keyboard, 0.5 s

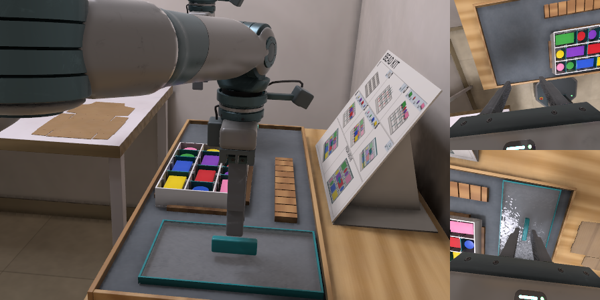R 29 364 666, 0 100 0, -9 0 -100, 32. L -50 272 1199, 0 100 -1, -10 -1 -99, 79. Camera 1228, 1 35 94, 100 -4 0

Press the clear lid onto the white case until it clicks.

L> r1 s1
